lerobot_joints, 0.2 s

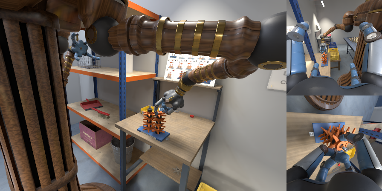R joints 80 89 -112 128 101 -54 -11, 469 -266 158, -4 49 -87, 66 67 35, 0, tips 0 23 146, 40 -3 180, -3 35 178, 27 1 109. L joints 89 30 -38 134 151 -97 106, 300 303 550, -6 -100 4, -74 7 67, 195, tips 0 110 179, 110 0 179, 0 -110 179, -110 0 179. Torso joints 400. Base. Camera -200 -653 495, 74 61 -28, 65 -76 4
{"right_j1.pos": 80.5, "right_j2.pos": 89.3, "right_j3.pos": -112.4, "right_j4.pos": 127.6, "right_j5.pos": 100.8, "right_j6.pos": -53.8, "right_j7.pos": -11.4, "right_grip.pos": 0, "right_thumb_x.pos": 0.0, "right_thumb_y.pos": 22.8, "right_thumb_z.pos": 145.8, "right_index_x.pos": 39.8, "right_index_y.pos": -3.3, "right_index_z.pos": 179.7, "right_middle_x.pos": -3.0, "right_middle_y.pos": 35.4, "right_middle_z.pos": 178.4, "right_ring_x.pos": 27.4, "right_ring_y.pos": 1.0, "right_ring_z.pos": 109.1, "left_j1.pos": 89.2, "left_j2.pos": 30.3, "left_j3.pos": -38.1, "left_j4.pos": 133.8, "left_j5.pos": 150.7, "left_j6.pos": -96.9, "left_j7.pos": 106.0, "left_grip.pos": 100, "left_thumb_x.pos": 0.0, "left_thumb_y.pos": 109.7, "left_thumb_z.pos": 178.8, "left_index_x.pos": 109.8, "left_index_y.pos": 0.0, "left_index_z.pos": 178.8, "left_middle_x.pos": 0.0, "left_middle_y.pos": -109.7, "left_middle_z.pos": 178.9, "left_ring_x.pos": -109.8, "left_ring_y.pos": 0.0, "left_ring_z.pos": 178.8, "t1.pos": 400.4, "forward.pos": 0.0, "left.pos": 0.0, "turn_left.pos": 0.0}

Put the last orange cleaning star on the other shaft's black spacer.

{"right_j1.pos": 80.4, "right_j2.pos": 89.4, "right_j3.pos": -112.4, "right_j4.pos": 127.7, "right_j5.pos": 100.7, "right_j6.pos": -53.8, "right_j7.pos": -11.2, "right_grip.pos": 0, "right_thumb_x.pos": 0.0, "right_thumb_y.pos": 25.0, "right_thumb_z.pos": 142.3, "right_index_x.pos": 50.0, "right_index_y.pos": -2.7, "right_index_z.pos": 182.5, "right_middle_x.pos": -3.0, "right_middle_y.pos": 45.5, "right_middle_z.pos": 181.6, "right_ring_x.pos": 26.3, "right_ring_y.pos": 0.0, "right_ring_z.pos": 113.2, "left_j1.pos": 89.2, "left_j2.pos": 30.3, "left_j3.pos": -38.1, "left_j4.pos": 133.8, "left_j5.pos": 150.7, "left_j6.pos": -96.9, "left_j7.pos": 106.0, "left_grip.pos": 100, "left_thumb_x.pos": 0.0, "left_thumb_y.pos": 109.7, "left_thumb_z.pos": 178.8, "left_index_x.pos": 109.8, "left_index_y.pos": 0.0, "left_index_z.pos": 178.8, "left_middle_x.pos": 0.0, "left_middle_y.pos": -109.7, "left_middle_z.pos": 178.9, "left_ring_x.pos": -109.8, "left_ring_y.pos": 0.0, "left_ring_z.pos": 178.8, "t1.pos": 400.4, "forward.pos": -0.2, "left.pos": 0.1, "turn_left.pos": 0.0}
